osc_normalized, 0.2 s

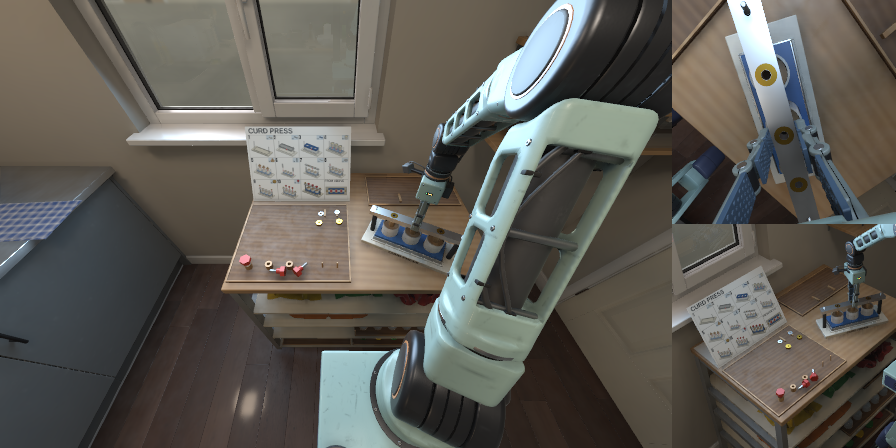R 482 -126 1019, 0 0 -100, 89 -45 0, 32. Base. Camera -2 136 1561, 65 0 -76, 1 -100 0

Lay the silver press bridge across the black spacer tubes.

[-0.001, 0.007, 0.000, -0.004, 0.004, 0.033, 0.66, 0.000, 0.000, 0.000]
